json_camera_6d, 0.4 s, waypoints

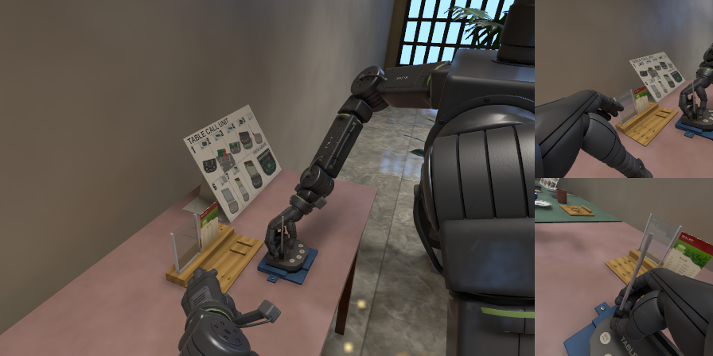R 37 189 854, 2 100 4, -100 2 -6, 17, tips 12 25 104, 20 54 105, 5 54 106, -8 34 52, -18 33 46. L -71 204 571, 22 42 88, 59 66 -46, 81, tips 13 10 103, 18 -89 104, 3 -89 105, -11 -90 102, -24 -88 86. Base. Camera 630, 0 -88 -47
{"right": {"position": [0.037, 0.189, 0.854], "rotation": [0.058, 0.035, -0.998, -0.998, 0.025, -0.057], "gripper": 0.017, "thumb": [0.012, 0.025, 0.104], "index": [0.020, 0.054, 0.105], "middle": [0.005, 0.054, 0.106], "ring": [-0.008, 0.034, 0.052], "little": [-0.018, 0.033, 0.046]}, "left": {"position": [-0.071, 0.204, 0.571], "rotation": [0.778, -0.619, 0.104, 0.589, 0.662, -0.464], "gripper": 0.081, "thumb": [0.013, 0.010, 0.103], "index": [0.018, -0.089, 0.104], "middle": [0.003, -0.089, 0.105], "ring": [-0.011, -0.090, 0.102], "little": [-0.024, -0.088, 0.086]}, "base": [0.000, 0.000, 0.000]}

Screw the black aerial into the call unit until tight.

{"right": {"position": [0.035, 0.188, 0.854], "rotation": [0.638, -0.087, -0.766, -0.708, 0.326, -0.626], "gripper": 0.018, "thumb": [0.013, 0.024, 0.104], "index": [0.020, 0.054, 0.105], "middle": [0.005, 0.056, 0.106], "ring": [-0.008, 0.034, 0.054], "little": [-0.017, 0.033, 0.048]}, "left": {"position": [-0.072, 0.204, 0.571], "rotation": [0.778, -0.620, 0.103, 0.589, 0.662, -0.464], "gripper": 0.081, "thumb": [0.013, 0.010, 0.103], "index": [0.018, -0.089, 0.104], "middle": [0.003, -0.089, 0.105], "ring": [-0.011, -0.090, 0.102], "little": [-0.024, -0.088, 0.086]}, "base": [0.000, 0.000, 0.000]}
